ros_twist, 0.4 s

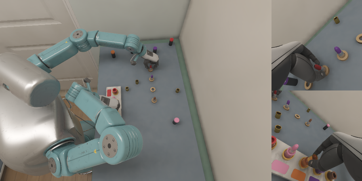R 379 -129 95, 0 0 -100, 77 -64 0, 5, tips 16 32 125, 16 61 125, 7 45 62. L 706 -6 42, 0 0 -100, -86 51 0, 12, tips 15 -28 125, 15 -66 125, 6 -43 74. Base. Camera 357 -404 799, 22 38 -90, 83 -55 -3

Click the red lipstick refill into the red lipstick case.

right_twist: {linear: {x: 0.000, y: 0.000, z: -0.019}, angular: {x: 0.00, y: 0.00, z: 0.00}}
right_gripper: {position: 0.000}
right_thumb: {thumb_x: 0.000, thumb_y: 0.000, thumb_z: 0.000}
right_index: {index_x: 0.000, index_y: 0.000, index_z: 0.000}
right_middle: {middle_x: 0.000, middle_y: 0.000, middle_z: 0.000}
left_twist: {linear: {x: -0.002, y: -0.003, z: -0.003}, angular: {x: 0.00, y: 0.00, z: 0.00}}
left_gripper: {position: 0.004}
left_thumb: {thumb_x: 0.000, thumb_y: -0.015, thumb_z: 0.000}
left_index: {index_x: 0.000, index_y: 0.016, index_z: -0.001}
left_middle: {middle_x: 0.000, middle_y: 0.000, middle_z: 0.000}
cmd_vel: {linear: {x: 0.000, y: 0.000}, angular: {z: 0.000}}
